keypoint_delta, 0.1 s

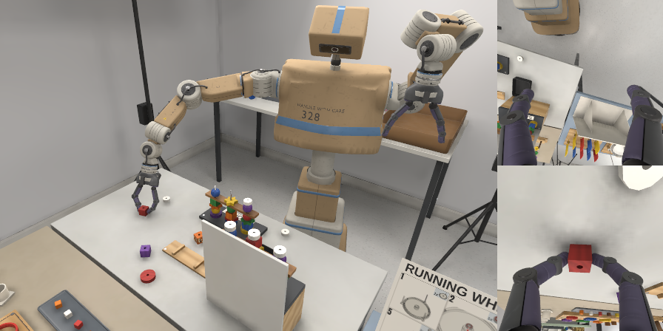R -397 809 1075, -14 91 -39, 94 0 -33, 25, tips 0 -21 146, 0 20 146. L 470 392 880, -1 100 -3, 96 0 -28, 126, tips 0 75 146, 0 -74 147. Base. Camera 1630, 1 49 87, 100 -1 0

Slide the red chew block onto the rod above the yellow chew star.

R500492500515501496487501506t500513495i500480493 L500500500 B500500500
